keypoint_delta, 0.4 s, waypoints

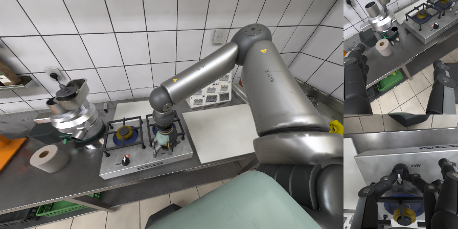R -11 519 288, 7 100 2, -97 8 -23, 6, tips 0 -14 144, 23 77 145, 0 9 144, -23 78 145. L -527 312 -65, 13 51 85, 90 30 -32, 126, tips 0 76 145, 23 -74 147, 0 -74 147, -23 -74 147. Base. Head -24 45. Camera 1472, 0 71 71, 100 0 0

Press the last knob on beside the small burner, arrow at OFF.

R500517500496499498506499501t500531481i500500500m500461471r500500500 L501500500499500500499499500 B500500500
